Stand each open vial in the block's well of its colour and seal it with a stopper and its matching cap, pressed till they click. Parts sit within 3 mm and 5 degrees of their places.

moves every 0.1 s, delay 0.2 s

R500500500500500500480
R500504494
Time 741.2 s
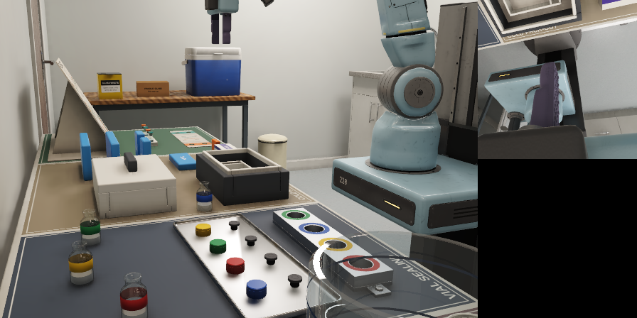C514 R491498515500600500464500593072e569424516

R500511485
R499519473
R498525464
R498530458
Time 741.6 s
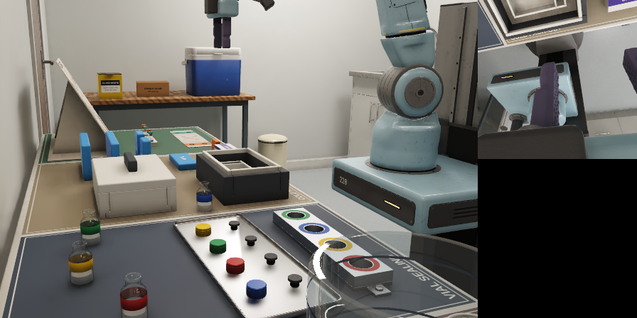C514 R491501511500600500464500593052e568424516

R498532456
R499532456
R499532458
R499534460
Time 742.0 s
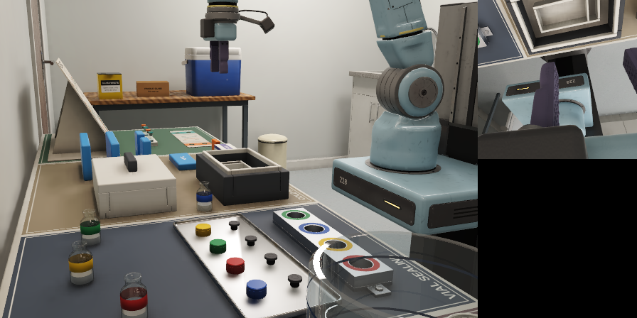C514 R490514492500600500464500593052e562426511

R499537461
R499540464
R499543468
R499546474
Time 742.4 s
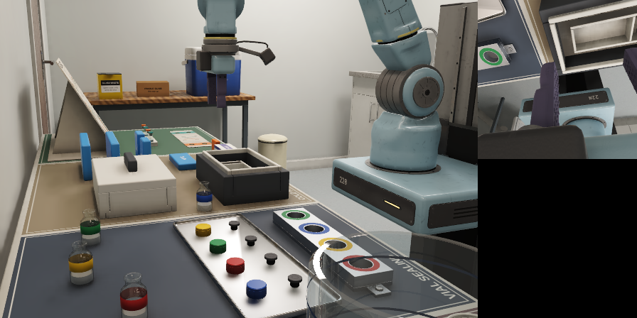C514 R490530474500600500464500593052e552431503

R499547481500501500500
R500541488
R500532494
R500519498
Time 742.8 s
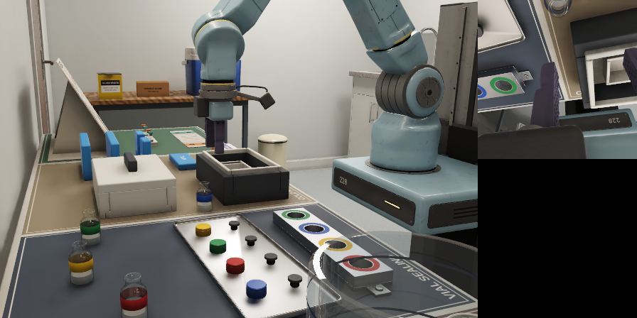C514 R490550464500600500465500594052e540439493

R500507500
R500501501
hold
R500500500501500500492
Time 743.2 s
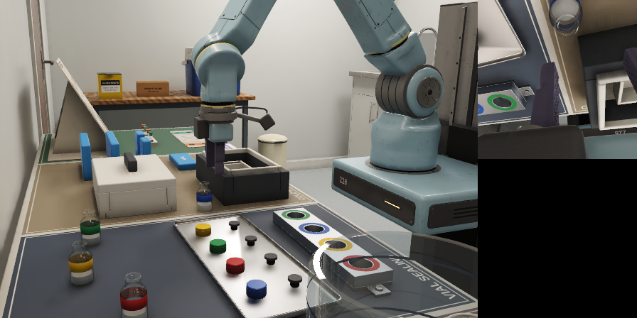C514 R490557463500600500465501594052e535444490

R496506496
R489515491
R487523491
R491527495
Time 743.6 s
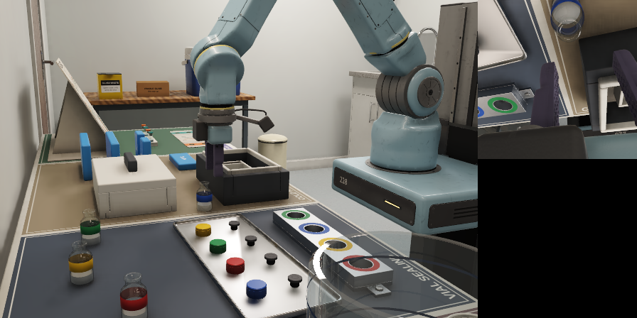C514 R488560461500600500465500594044e532446488

R495522499
R497514501
R499506502
hold
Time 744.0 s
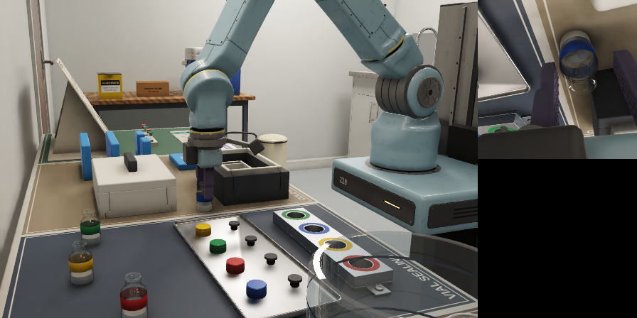C514 R485569460500600500465500594044e527452485

hold
R500500500500499500460
R500500500500499500460
R500500500500500500460
R500500500500500500462
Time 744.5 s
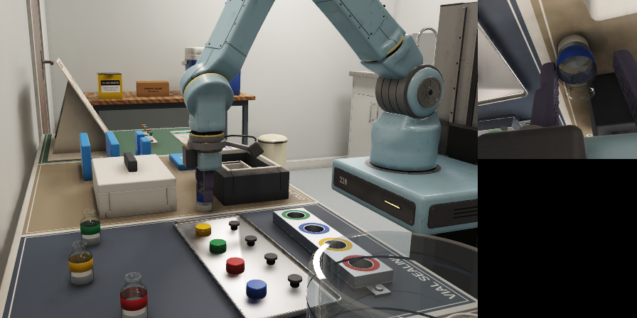C514 R485570460500600500465500594044e526453485

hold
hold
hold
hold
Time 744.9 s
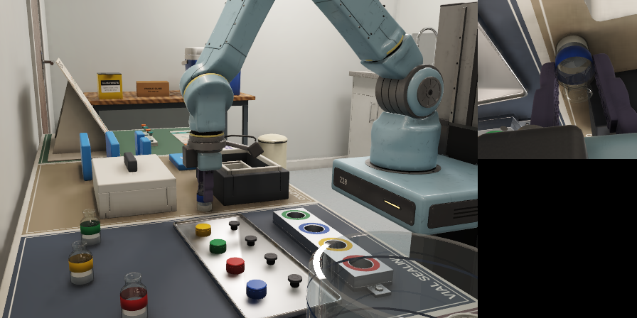C514 R485570460500600500464500593029e526453485

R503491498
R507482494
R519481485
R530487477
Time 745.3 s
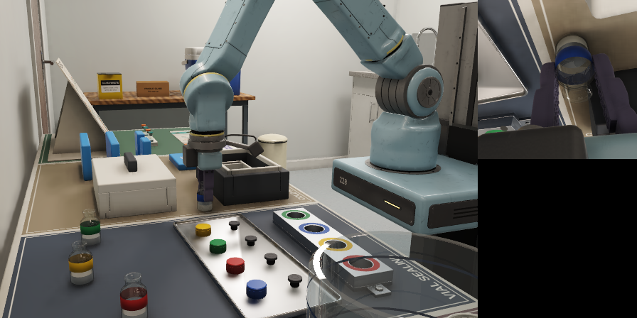C514 R485569460500600500465500594028e527452485

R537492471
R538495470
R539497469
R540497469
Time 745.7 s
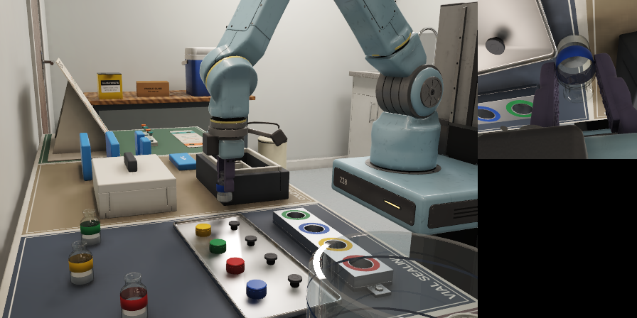C514 R497562451500600500464500593030e537446481

R540498469
R538497470
R538497471
R535499473
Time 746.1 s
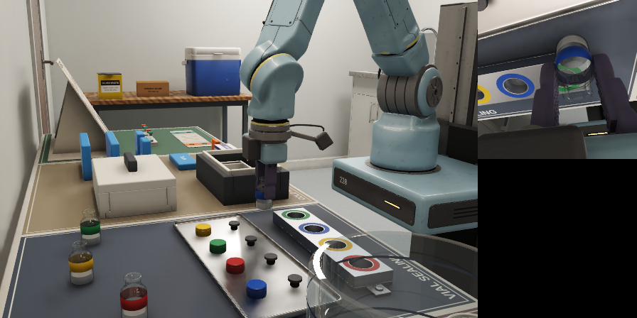C514 R515561438500600500464500593028e547444472

R527503478
R518505485
R508503493499500500500
hold
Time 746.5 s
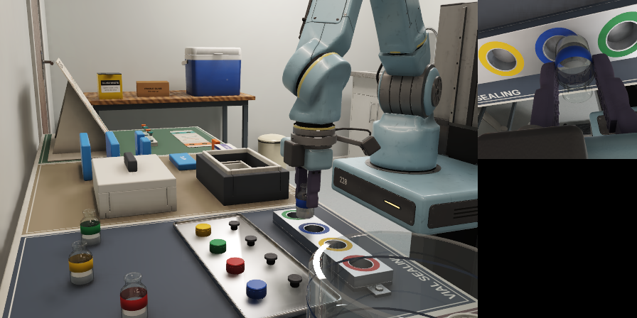C514 R530561426500600501464500593028e556443465

hold
R500500500
R500501500
R501504501
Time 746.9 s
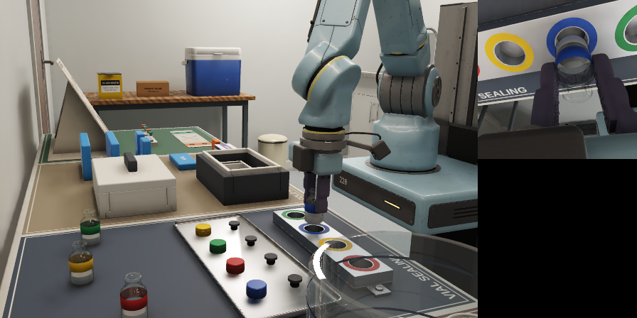C514 R532562425500600500464500593028e557444464

R501507502
R501508501
R500509500
R500510500
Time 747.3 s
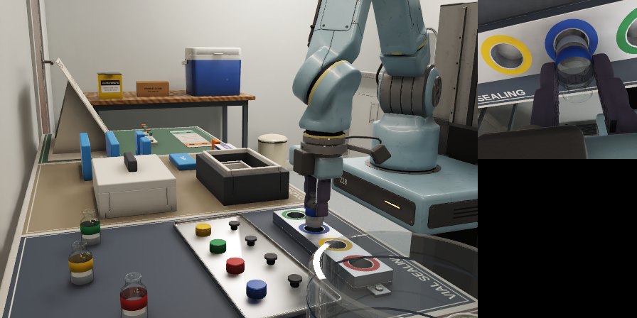C514 R533564425500600500464500593028e557444463

R500509500
R500506500
R500504500
R500503500
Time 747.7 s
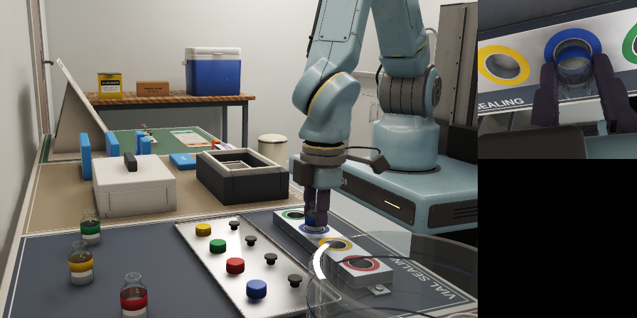C514 R533568425500600500464500593028e555447461

hold
hold
R500500500500500500510
hold
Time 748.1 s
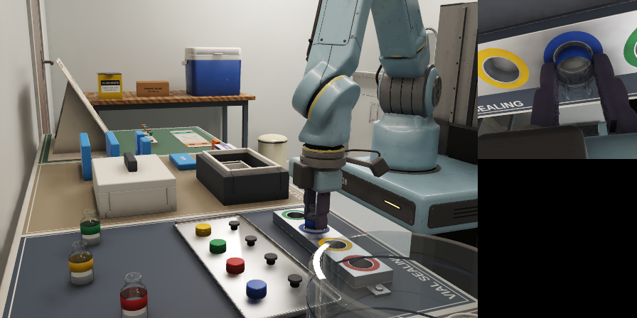C514 R533568425500600500465500593028e555447460

hold
hold
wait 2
R501489499
R498477496
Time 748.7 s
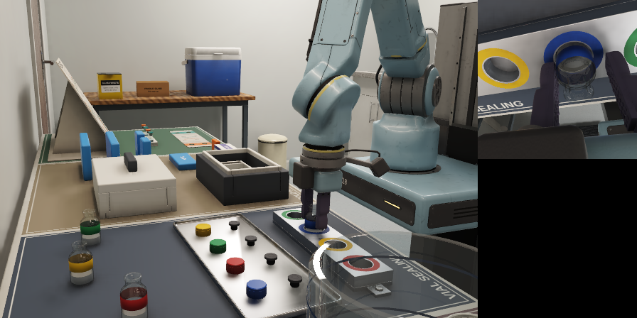C514 R533568425500600500465500593039e555447460

R484474489
R468479482500500500504
R458485477
R455490476
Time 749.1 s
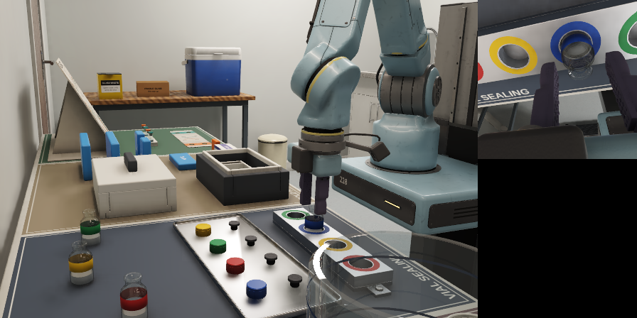C514 R528560421500600500465500594039e555445464

R451493477
R450494480
R449494485
R448493490
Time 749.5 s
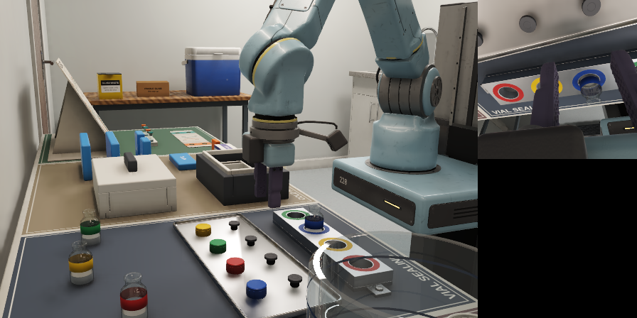C514 R511555412500600500465500593043e548451461

R448493497
R447493503
R448493510
R449493515
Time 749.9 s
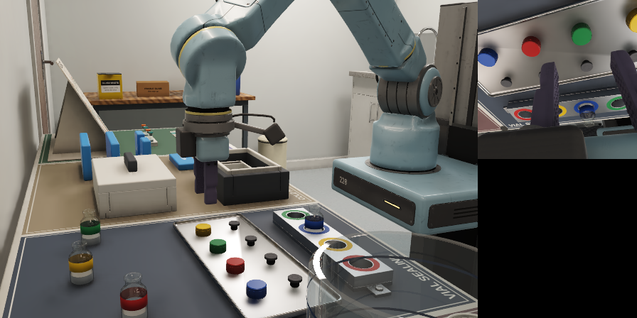C514 R488552407500600500465500594043e536461459

R450494518
R451497520
R456507519
R461518517
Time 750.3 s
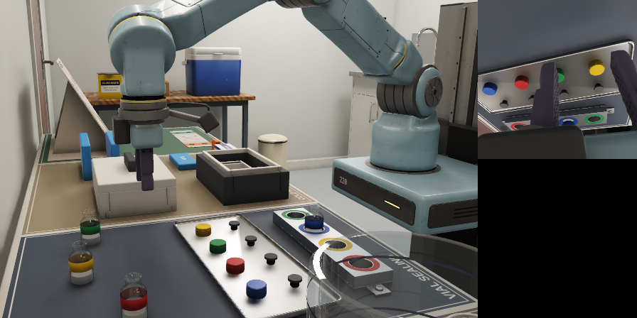C514 R462549414500600500465501594043e522475463

R476524510501500500500
R490523504
R498513501500500501500
R499505501
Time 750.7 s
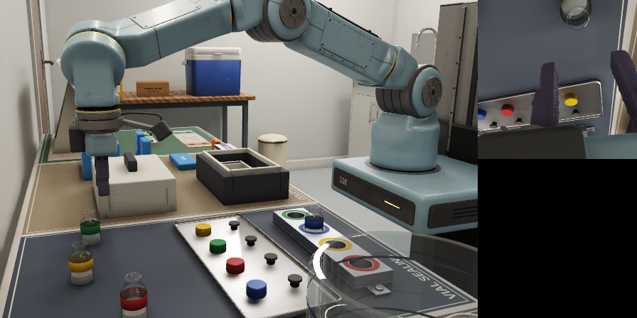C514 R449555420501600500465500594043e514486464

hold
hold
R495506497
R490513495
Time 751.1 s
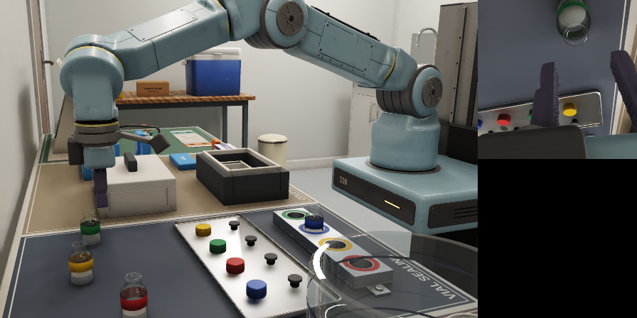C514 R448559420500600500465500594043e514488464

R490523496
R494524499
R497519501
R498511502
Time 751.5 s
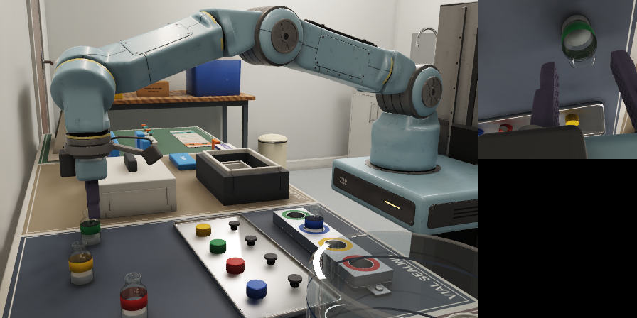C514 R445566419500600500465500594043e511499463

R499504502
hold
hold
R500500500500500500460
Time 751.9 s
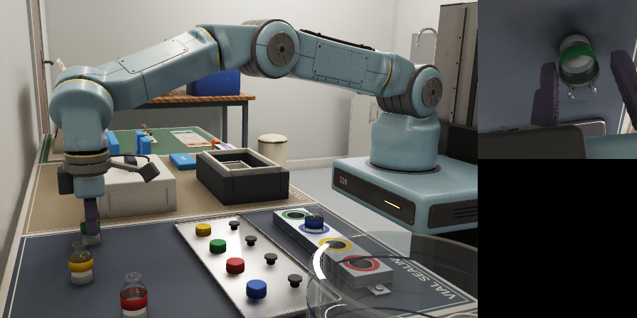C514 R444570419500600500465500594043e510500463

R500500500500500500460
R500500500500500500460
hold
hold
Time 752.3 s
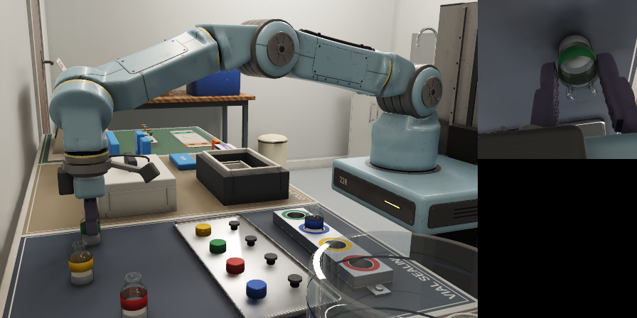C514 R444570419500600500465500594030e510500463

hold
hold
hold
R504490501
R509482502
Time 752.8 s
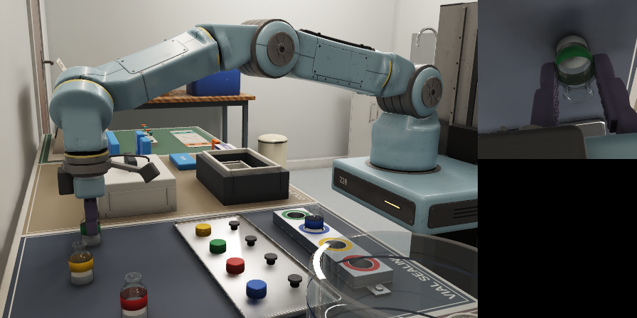C514 R444570419500600500465500594029e510500463

R518483504
R527491506
R532493508
R538494510
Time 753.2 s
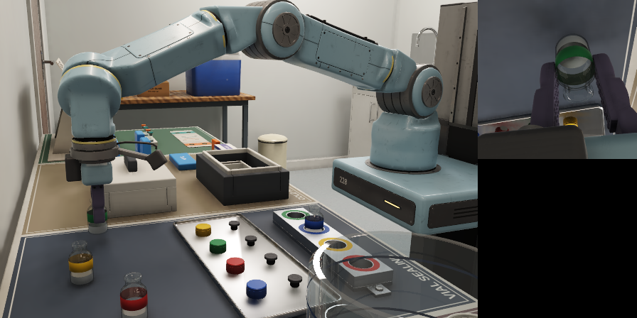C514 R448564420500600500465500594029e513490464

R544497511
R548497511
R550498512
R551498513
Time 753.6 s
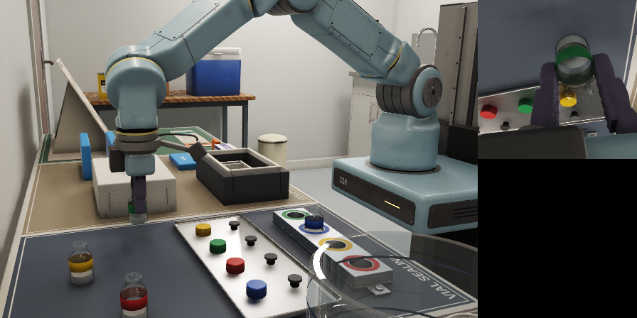C514 R464562425499600500465500594029e522471467

R552498513
R551498512
R550498512
R551498512
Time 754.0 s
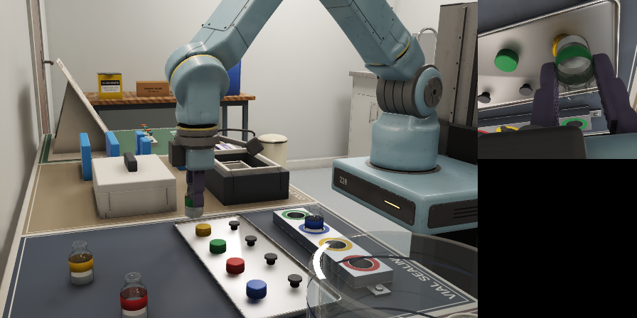C514 R487561430499600500464500593029e533456469

R551498512
R549499512
R547499511
R538502509
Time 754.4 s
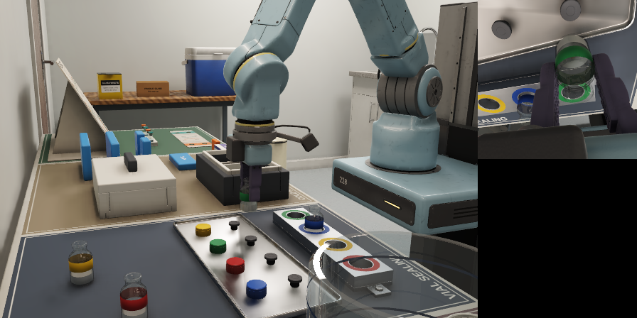C514 R509561436499600500464500593029e545446471

R526505506
R514504503500501499500
hold
R500500500
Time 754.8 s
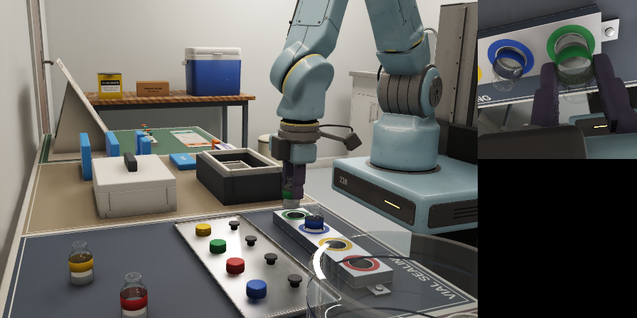C514 R526562440500600500464500593029e553441472

hold
hold
R499503500
R499507500
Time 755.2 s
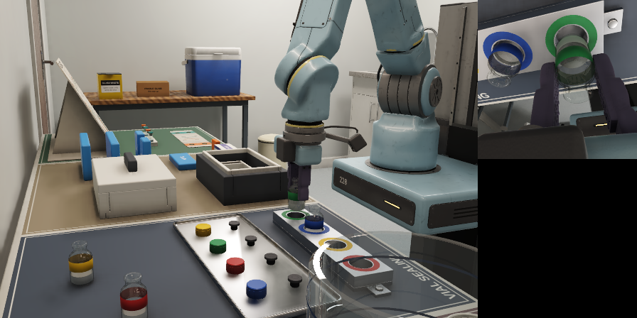C514 R527562440500600500465500594029e553441472

R499509500
R500509500
R500509500
R500509500
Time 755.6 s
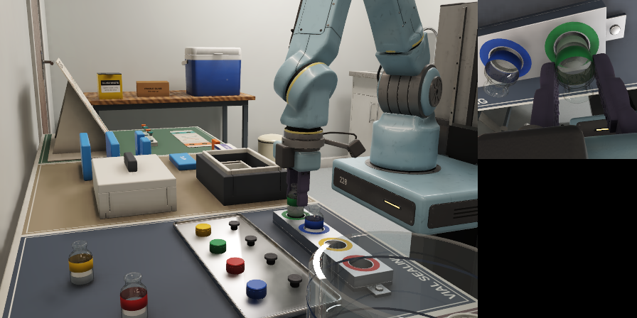C514 R527565440500600500465500594029e552442470

R500507500
R500505500
hold
hold
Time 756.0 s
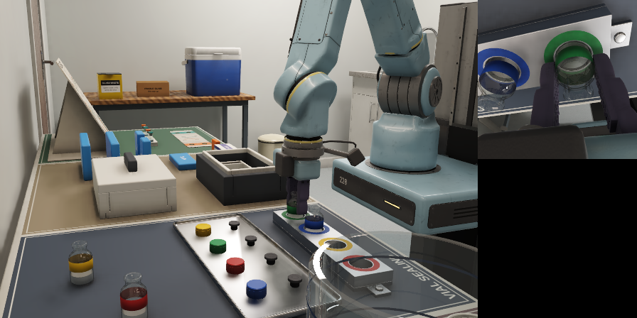C514 R527569440500600500465500594029e550445468

R500501500500500500510
hold
hold
hold
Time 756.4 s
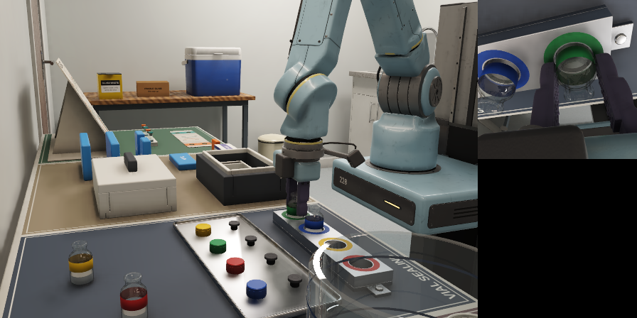C514 R527569440500600500465500594039e550445468

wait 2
R500488499
R499477495
R489474482499499501500e506491509
R477480469499498502504
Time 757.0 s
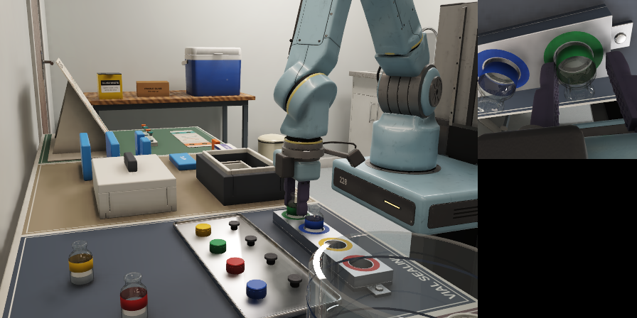C514 R527567440500600500465500594039e551444469

R468487462499497503500
R466493459498496504500
R462496458497496505500
R460496460497496506500
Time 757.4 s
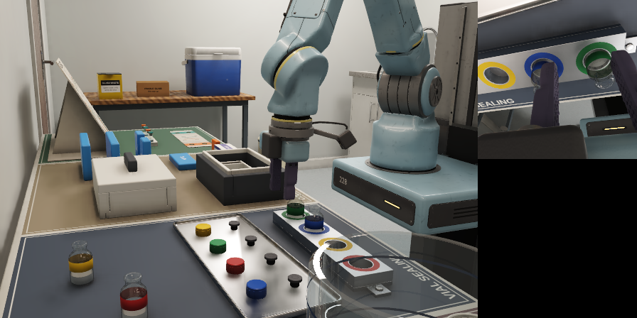C514 R518558428497600499463500593043e551443469

R458496463497495506500
R456496466497495506500
R453496471497495506500
R450496475497495506500
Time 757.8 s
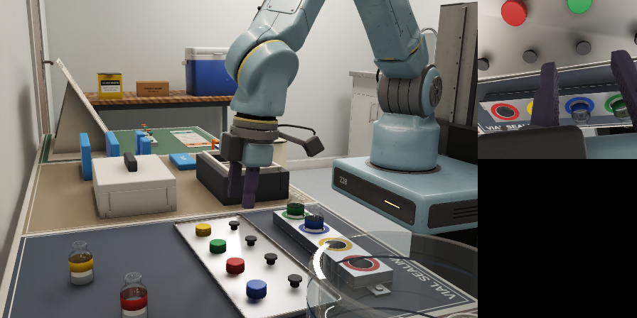C514 R501556411490599494456501590043e545452461

R448497479497496506500
R447497481498496505500
R448499483498496504500
R452504485498497503500
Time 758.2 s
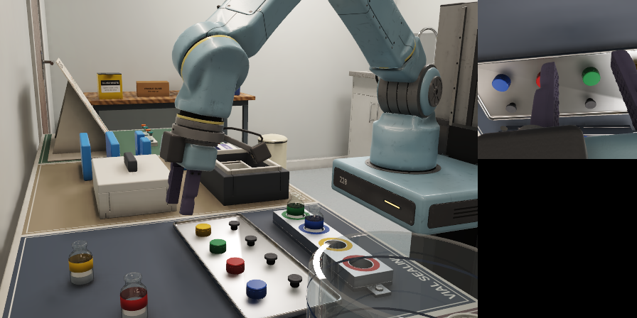C514 R480554399482598489450500587043e536464457

R465511490
R481515494
R492510498
R497504500
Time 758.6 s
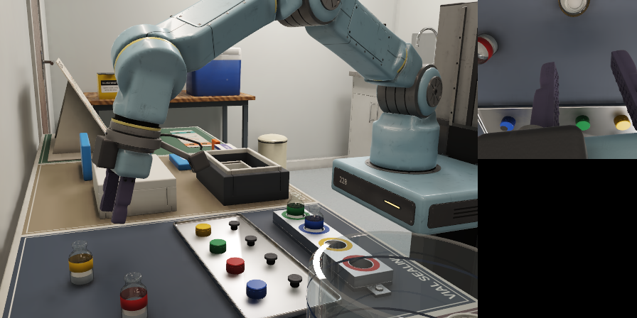C514 R460555392479597487447500585043e526480454

hold
hold
R491507494
R484515490
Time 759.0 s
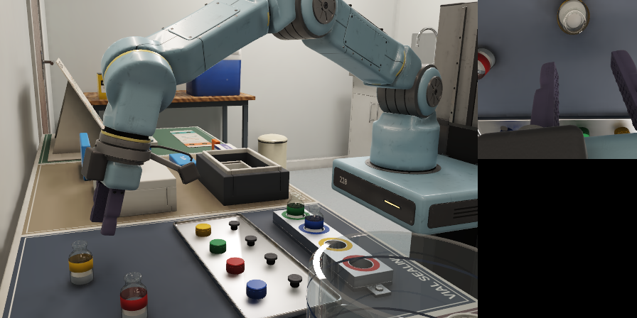C514 R458558392479597486447500585043e524484453

R485524491
R490524496
R495519499
R497512501
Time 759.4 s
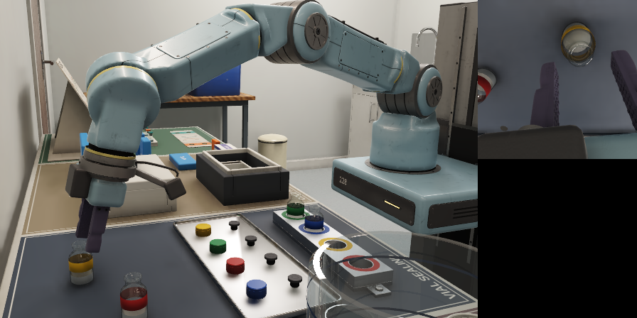C514 R453564389479597487447500585043e521496451

R499503501
hold
hold
R500500500500500501460
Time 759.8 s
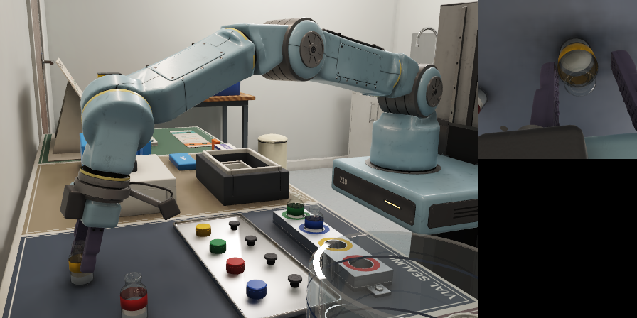C514 R451570389479597486447500585043e520501450

R500500500500500500460
R501500500500500500460
R500500500
hold
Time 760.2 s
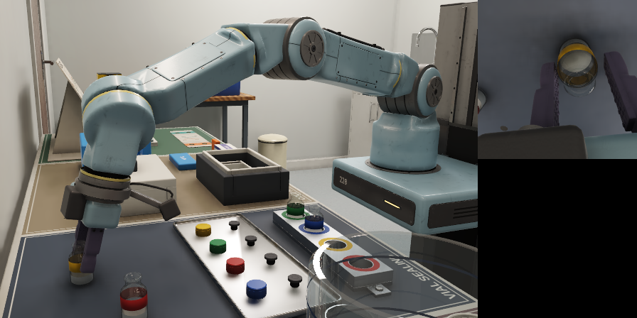C514 R452570389478597486447500585030e520500450

hold
hold
hold
R506492502
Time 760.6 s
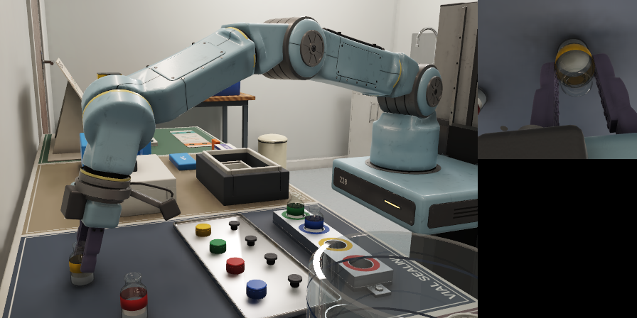C514 R452570389478597486447500585029e520500450

R514485503
R525485505500501500500
R534493508500502500500
R541495510500503500500
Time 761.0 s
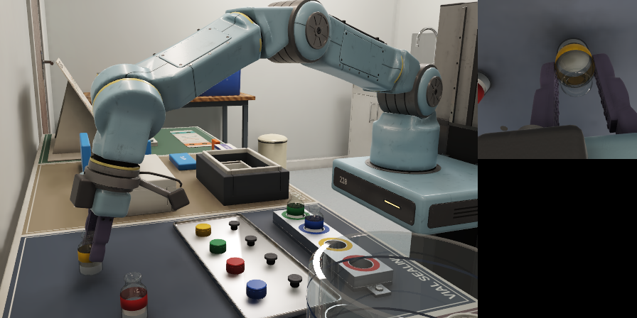C514 R456565390478597486447500585029e522494451

R547495511500503500500
R551496512501504499500
R552496512501504499500
R552497512500505500500
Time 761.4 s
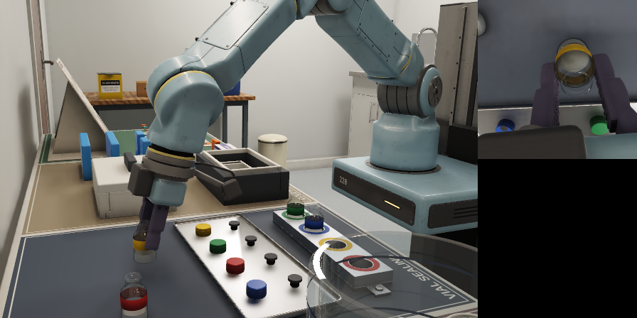C514 R475563394477596487451500587029e532474452

R552497512500505500500
R552497512501504500500
R552497512501504499500
R552497511500505499500
